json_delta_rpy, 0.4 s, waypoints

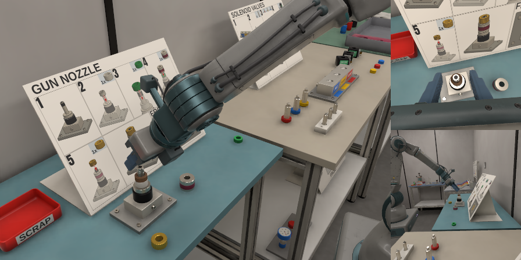R 559 106 141, 61 -19 -77, -31 -95 -1, 47. Camera 206 574 547, 39 -77 -51, -89 -45 0

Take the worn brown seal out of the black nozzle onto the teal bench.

{"arm": {"position": {"x": 2.5, "y": 1.0, "z": -3.1}, "rotation": {"roll": 0.0, "pitch": -0.1, "yaw": -0.4}}}
